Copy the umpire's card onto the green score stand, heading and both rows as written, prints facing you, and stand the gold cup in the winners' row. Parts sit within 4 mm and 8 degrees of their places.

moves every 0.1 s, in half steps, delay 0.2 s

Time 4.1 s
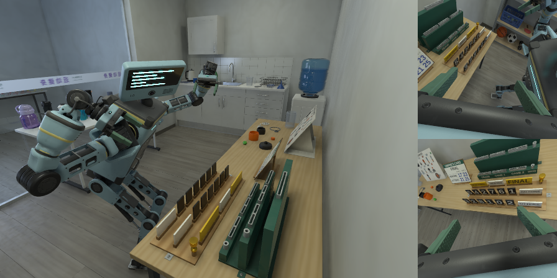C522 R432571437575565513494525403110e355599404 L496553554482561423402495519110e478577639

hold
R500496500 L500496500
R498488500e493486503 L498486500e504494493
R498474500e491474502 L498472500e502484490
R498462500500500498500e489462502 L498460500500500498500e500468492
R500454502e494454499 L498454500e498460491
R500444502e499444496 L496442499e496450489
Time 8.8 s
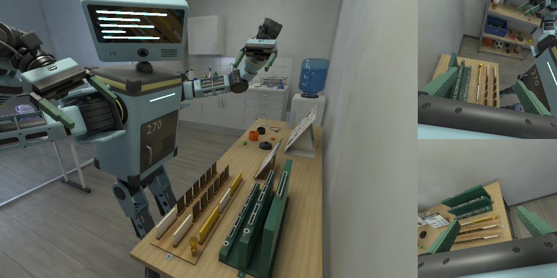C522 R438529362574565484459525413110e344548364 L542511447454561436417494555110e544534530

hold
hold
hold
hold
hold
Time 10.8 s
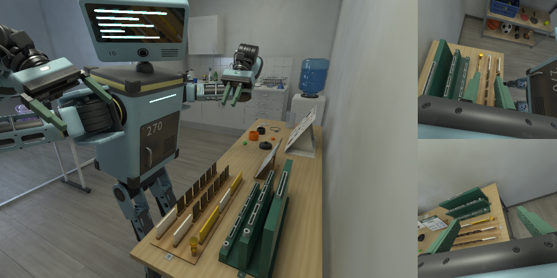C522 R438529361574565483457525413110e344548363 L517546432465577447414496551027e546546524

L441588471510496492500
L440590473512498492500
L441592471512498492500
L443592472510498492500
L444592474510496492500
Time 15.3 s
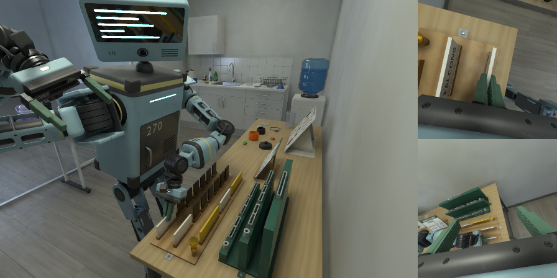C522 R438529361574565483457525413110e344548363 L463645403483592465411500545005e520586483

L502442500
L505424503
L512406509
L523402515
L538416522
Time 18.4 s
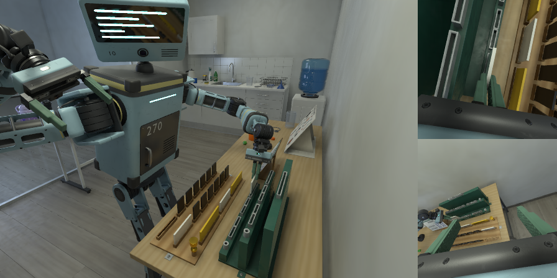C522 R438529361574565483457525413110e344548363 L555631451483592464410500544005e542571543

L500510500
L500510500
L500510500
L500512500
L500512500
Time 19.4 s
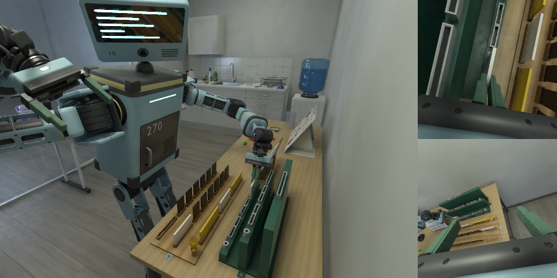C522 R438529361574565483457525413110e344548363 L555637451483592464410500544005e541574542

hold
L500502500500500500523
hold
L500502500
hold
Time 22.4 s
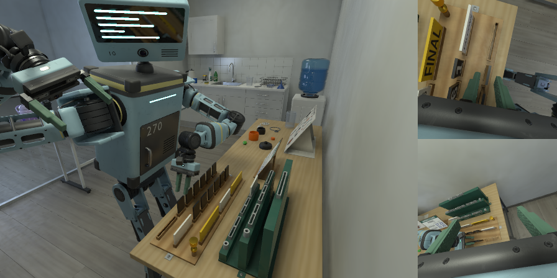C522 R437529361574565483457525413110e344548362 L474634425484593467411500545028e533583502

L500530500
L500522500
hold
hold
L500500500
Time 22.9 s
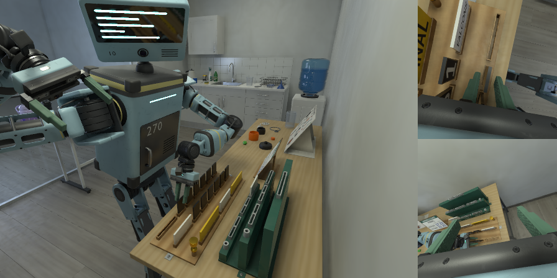C522 R438529361574565483457525413110e344548363 L474642425484593467411500545028e531587502

hold
L502500500500500500472
hold
L500500500
hold
hold
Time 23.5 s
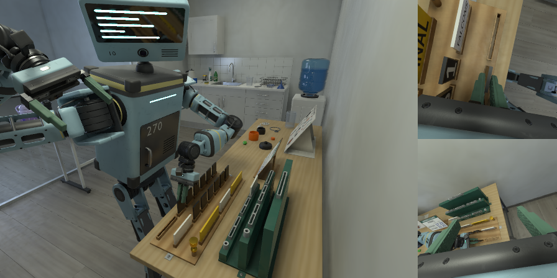C522 R438529361574565483457525413110e344548363 L474642425484593467411500545005e531587503

hold
L500498500
L500490500
L500480500
L500470500
L502460500
L506446499
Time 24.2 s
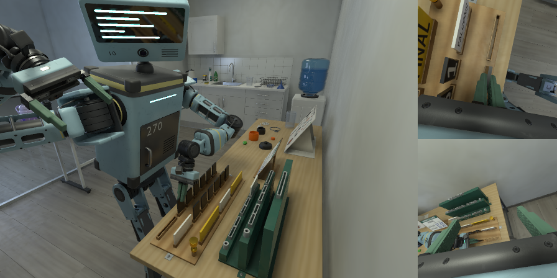C522 R438529361574565483457525413110e344548363 L474639425484593467411500545005e532585502

L514436501
L535432501e525452507
L556440504
L579454504
L593470505
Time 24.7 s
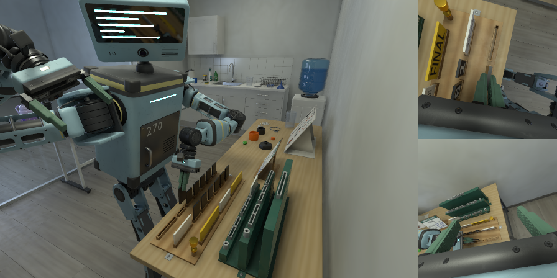C522 R437529361574565483457525413110e344548362 L479624425484593467411500545005e537575504

L603484505
L605494506
L605504506
L604508503
L603512505
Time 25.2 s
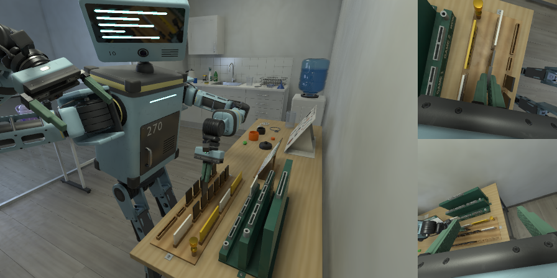C522 R438529361574565483457525413110e344548363 L505618427483593467411500545005e543569518

L605514506500498498500
L601518505
L595522504
L581526505
L563528503
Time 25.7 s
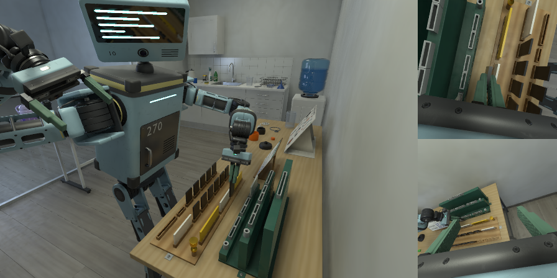C522 R438529361574565483457525413110e344548363 L532621429484593467410500544005e543569523

L538524502
L518520502
hold
L500504500
hold
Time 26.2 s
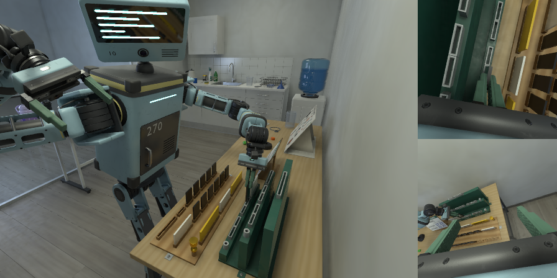C522 R438529361574565483457525413110e344548362 L544628430484593467410500544005e543571523

hold
L500502500
L500506498500500502500
L500508498
L500510498
L498512500
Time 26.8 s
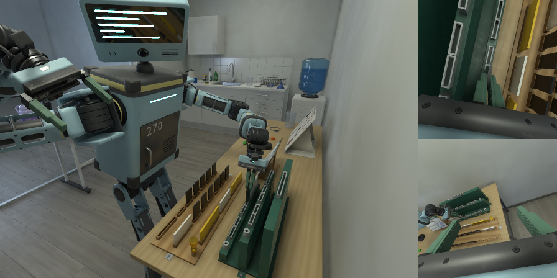C522 R438529361574565483457525413110e344548362 L545629429483593467410500544005e543572523

L498512500
L500512500
L500512500
L500512500
L500510500
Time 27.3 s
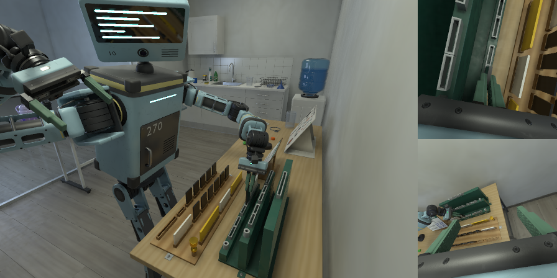C522 R438529361574565483457525413110e344548362 L544632429483593467410500544005e542573523

L500510500
L500506500
hold
hold
L498502500500500500523
hold
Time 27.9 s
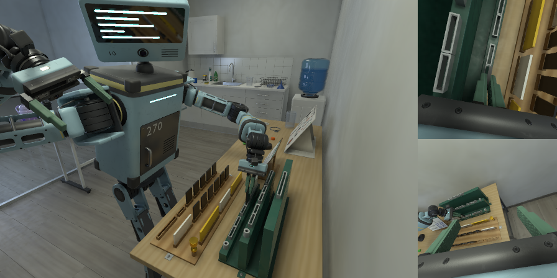C522 R438529361574565483457525413110e344548362 L545634429484593467410500544005e542574523

hold
R500500500
L500498500
L502490500
L502480500
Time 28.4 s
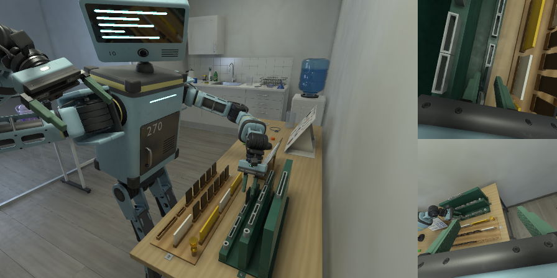C522 R438529361574565483457525413110e344548362 L544634429484593467410500544028e542574523

L500470500
L496464499
L484460497
L469464493
L444472486e502484492
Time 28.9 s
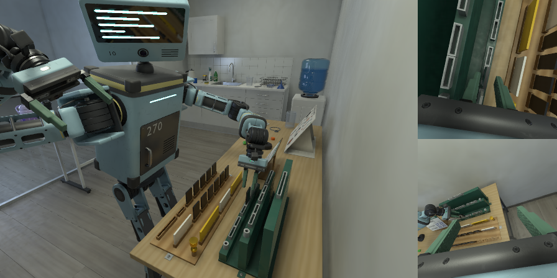C522 R438529361574565483457525413110e344548362 L543626429484593467410500544028e543571523

L422486482
L406498478
L400506479
L399506477498500502500
L399506477
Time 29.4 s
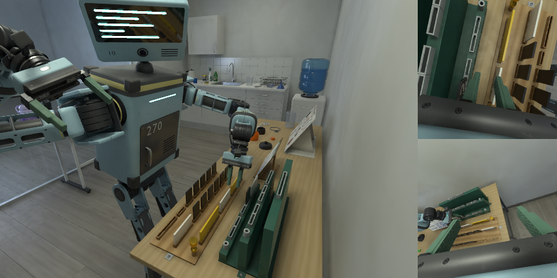C522 R438529361574565483457525413110e344548363 L522623424484593467410500544028e542570518

L398508479
L404512478
L418526481
L435538486
L459550491
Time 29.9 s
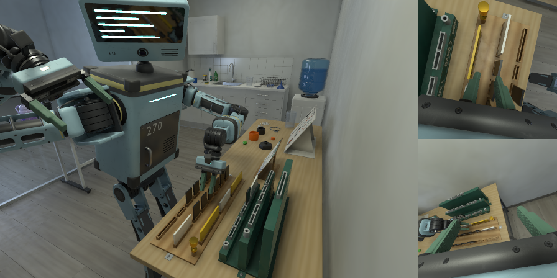C522 R438529361574565483457525413110e344548363 L497626418483593466410500544028e538575506

L478556495
L492550498
L498540500
L502530500
L500520500
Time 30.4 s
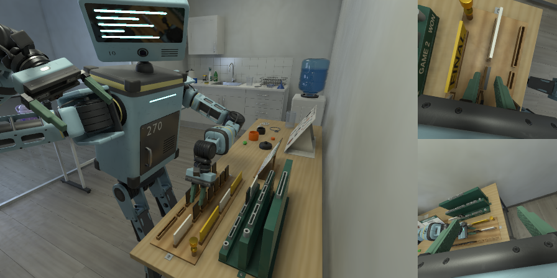C522 R438529361574565483457525413110e344548363 L491639417483593466410500544028e534583504

hold
L500502500
hold
hold
L500500500500500500472
hold
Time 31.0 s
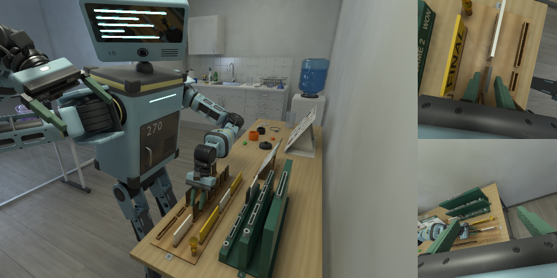C522 R438529361574565483457525413110e344548363 L491642417483593466410500544028e533584504

hold
hold
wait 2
L500498500
L500490500
L500478500
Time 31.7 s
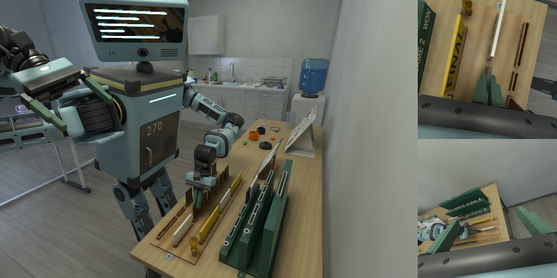C522 R438529361574565483457525413110e344548363 L491642417483593466410500544005e533584504

L500468500
L502460500e513474497
L508450502
L520442502
L540444502
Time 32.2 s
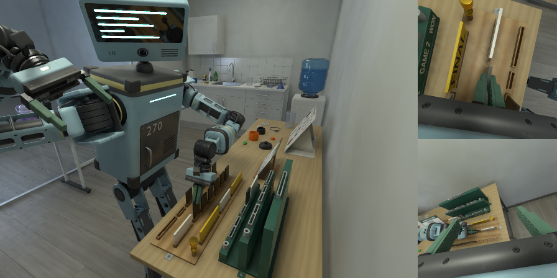C522 R438529361574565483457525413110e344548363 L491634417483593466410500544005e536579504

L562456505
L583468505
L595482506
L599494506
L599502504
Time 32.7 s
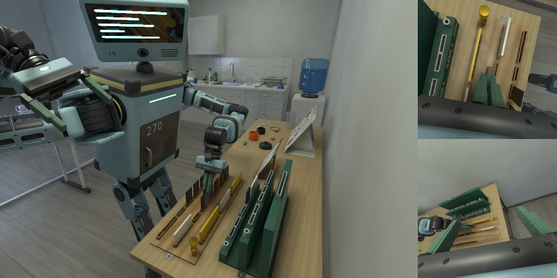C522 R438529361574565483457525413110e344548363 L506622418483593466410500544005e540571510

L598510502
L590516498
L577520496
L555522493
L534520493
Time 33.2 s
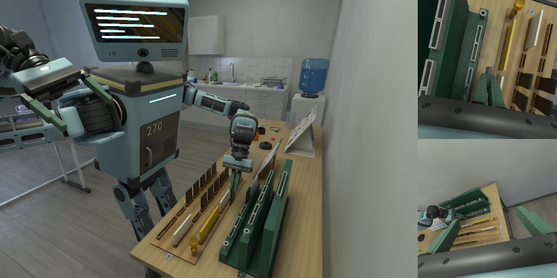C522 R438529361574565483457525413110e344548363 L532624419483593466410500544005e541571514

L520514494
hold
L500502498
hold
hold
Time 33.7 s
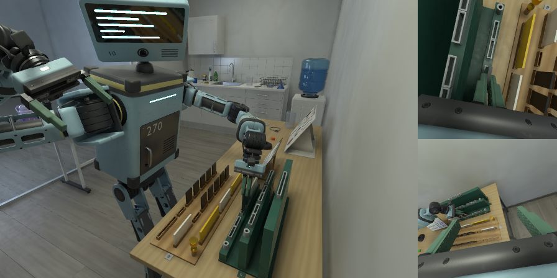C522 R438529361574565483457525413110e344548363 L539628418483593466410500544005e541572512

hold
L500504500
L498508500
L498510500
L500510500498500498500
L500512500
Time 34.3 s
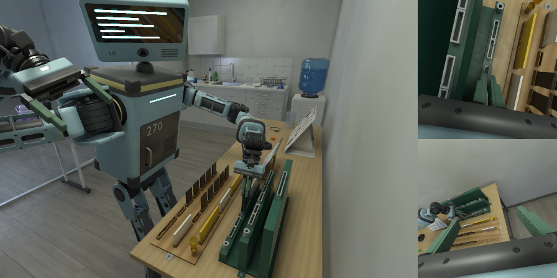C522 R438529361574565483457525413110e344548363 L538629417483593466410500544005e541572512

L500512500500500500500
L500512500
L500512500
L500512500
L500510500
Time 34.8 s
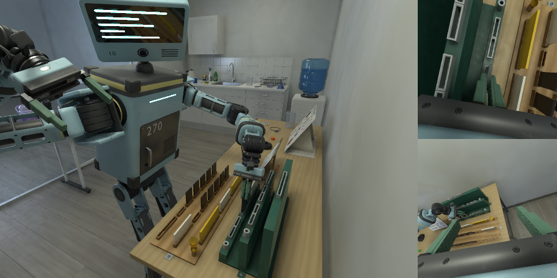C522 R438529361574565483457525413110e344548363 L538632417484593466410500544005e540574512

L500508500
hold
hold
hold
L500504500500500500523
hold
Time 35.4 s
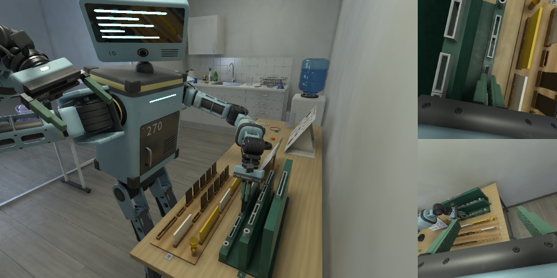C522 R438529361574565483457525413110e344548363 L538634417484593466410501544005e540575512

hold
hold
L500492500
L500484500
L500476500
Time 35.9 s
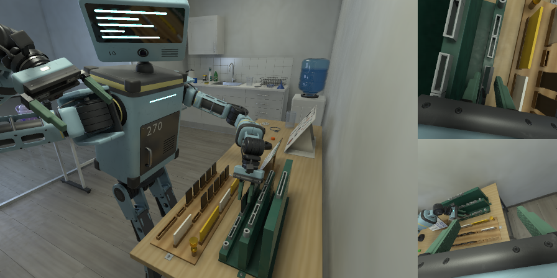C522 R438529361574565483457525413110e344548363 L538634417484593466410501544028e540575512

L500468500
L497460504
L492454509
L482460519
L471476533
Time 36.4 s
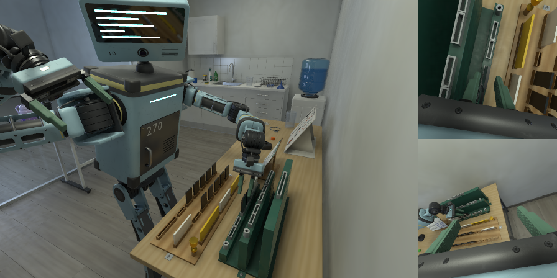C522 R438529361574565483457525413110e344548363 L538625418484593466410501544028e541570513

L458500546
L449520557
L447542558
L452560551502500500500e495524542
L466566536
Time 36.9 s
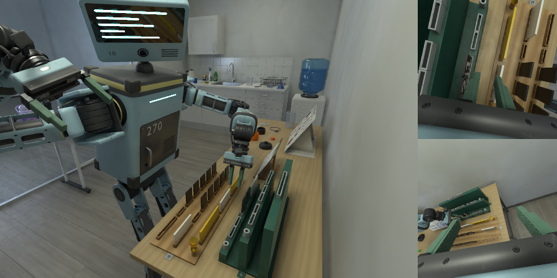C522 R438529361574565483458525413110e344548363 L526626430484593466410501544028e543572526

L481566521
L492560509
L500548502
L500536500
L500526500
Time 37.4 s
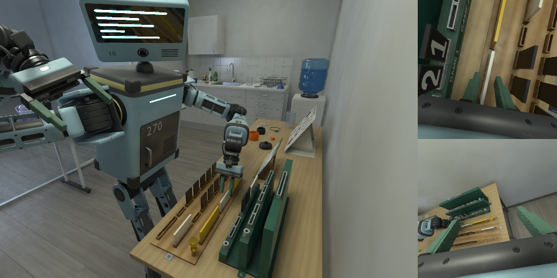C522 R438529361574565483457525413110e344548363 L521642436484593466410500544028e540579529

L500514500
hold
hold
L500500500
hold
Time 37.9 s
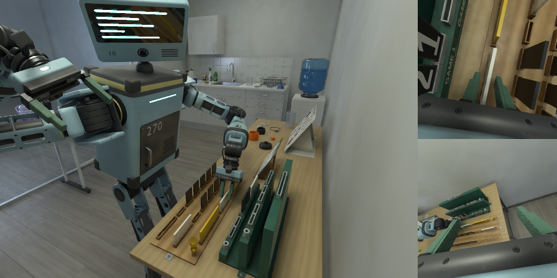C522 R438529361574565483457525413110e344548363 L521646436484593466410500544028e539581529

hold
L500500500500500500472
hold
hold
hold
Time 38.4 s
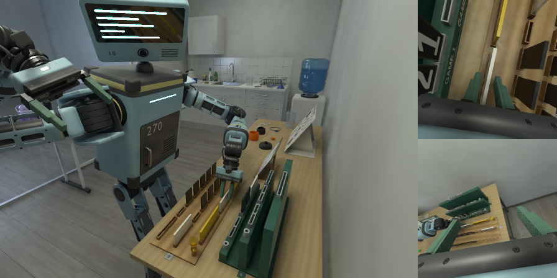C522 R438529361574565483457525413110e344548363 L521646436484593466410501544011e539581529

hold
L500494500
L500484500
L500472500
L500464500
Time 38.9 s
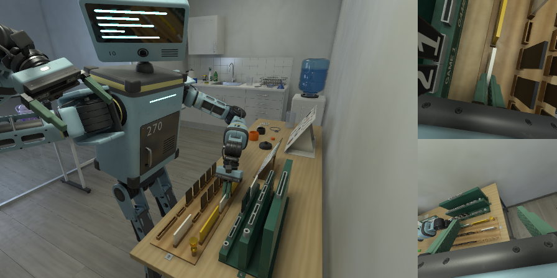C522 R438529361574565483457525413110e344548363 L521644436484593467410500544005e540580529

L504450501
L508436502
L524422503
L545416507
L567418510
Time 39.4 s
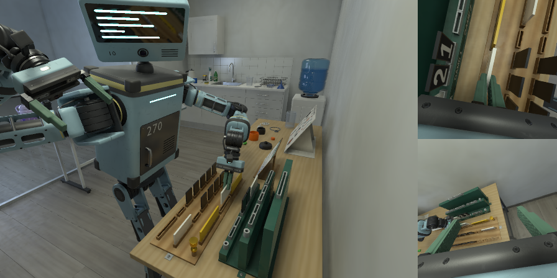C522 R438529361574565483457525413110e344548363 L524630436484593466410501544005e542573531

L583432513
L593448513
L599458515
L601466515
L603472515
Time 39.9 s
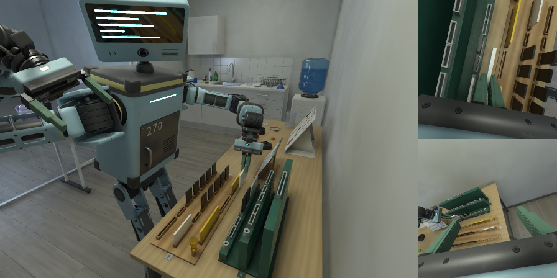C522 R438529361574565483457525413110e344548363 L546612440484593466410500544005e545564534

L593484513
L579496512
L556506508
L530514504
L510514502
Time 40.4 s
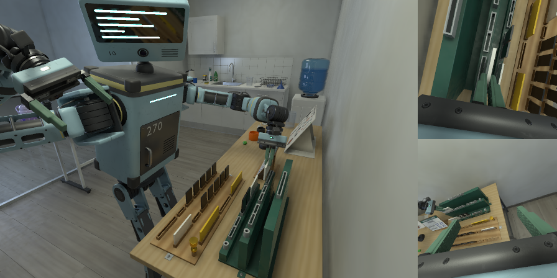C522 R438529361574565483457525413110e344548363 L568609444483593466410500544005e545561532

hold
L502500500
hold
L500500500
L500502500
L500506500
L500510500
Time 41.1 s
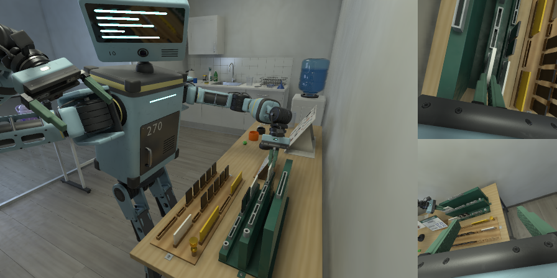C522 R438529361574565483457525413110e344548363 L570611444484593466410500544005e545562531

L500510500e500498500
L500510500
L500510500
L498514502
L500514500
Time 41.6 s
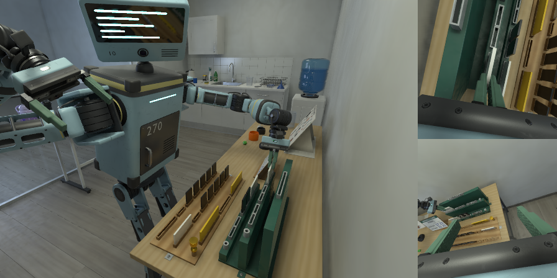C522 R438529361574565483457525413110e344548363 L570613444484593466410500544005e545562531

L500512500
L500510500
L500510500
hold
hold
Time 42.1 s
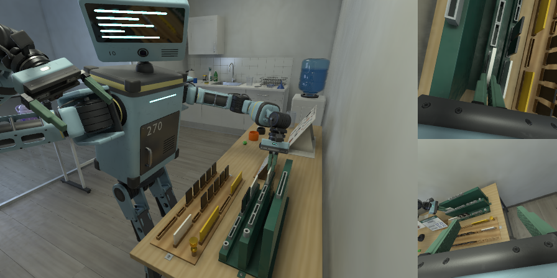C522 R438529361574565483457525413110e344548363 L570616444484593466410500544005e545564531

hold
L500500500
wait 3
L500500500500500500523
hold
hold
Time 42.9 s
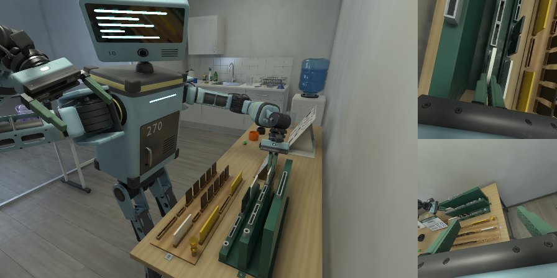C522 R438529361574565483457525413110e344548363 L570616444484593466410500544007e545564531

hold
hold
L500492500
L500482500
L500472500
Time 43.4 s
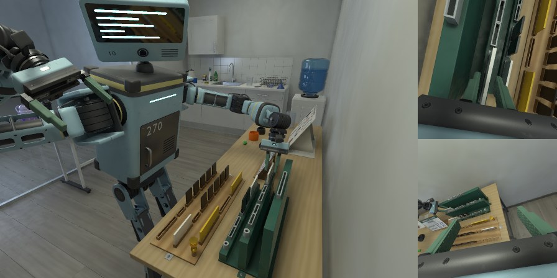C522 R438529361574565483457525413110e344548363 L570616444484593466410500544028e545563531

L498466502
L491454502
L481446502
L458452506502500500500
L435462509
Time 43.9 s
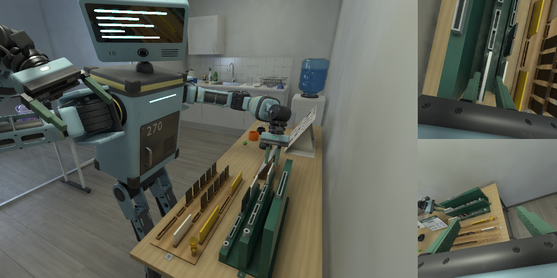C522 R438529361574565483457525413110e344548363 L568605444484593466410501544028e546559533

L414482513
L403496514
L399510514502500500500
L399518514
L399524514502502500500
